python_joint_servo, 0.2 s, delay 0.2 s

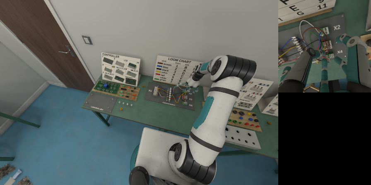R joints 10 48 87 0 45 148, 657 -104 988, 0 0 -100, -93 -37 0, 31, tips 0 -14 147, 59 -19 147, 23 31 147, -11 14 146, -110 -35 131. Torso joints 827. Base. Camera 12 204 1760, 53 14 -83, 25 -97 0
arm.servo_j([0.172, 0.843, 1.513, -0.004, 0.781, 2.588])
arm.gripper.move(0.031)
arm.move_thumb(0.000, -0.014, 0.147)
arm.move_index(0.059, -0.019, 0.147)
arm.move_middle(0.023, 0.031, 0.147)
arm.move_ring(-0.011, 0.014, 0.146)
arm.move_little(-0.110, -0.035, 0.131)
torso.move(0.827)
base.move(0.000, 0.000, 0.000)

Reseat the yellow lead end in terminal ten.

arm.servo_j([0.170, 0.838, 1.519, 0.001, 0.783, 2.416])
arm.gripper.move(0.068)
arm.move_thumb(0.000, -0.044, 0.146)
arm.move_index(0.107, -0.035, 0.134)
arm.move_middle(0.025, 0.034, 0.145)
arm.move_ring(-0.026, 0.035, 0.145)
arm.move_little(-0.111, -0.035, 0.132)
